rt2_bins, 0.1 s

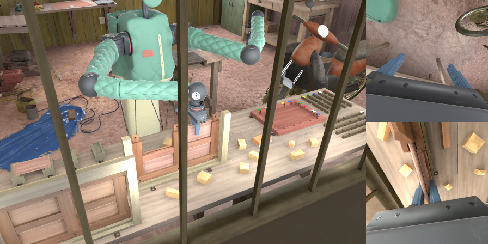R 888 -146 215, 0 -1 -100, -100 9 0, 13. L 247 768 282, 0 0 -100, 0 100 0, 110. Base. Camera 1906 -811 1038, -73 43 -54, 51 86 0

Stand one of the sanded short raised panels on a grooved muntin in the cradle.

0 128 128 129 128 128 128 189 128 128 128 128 128 128 0 128 128 128
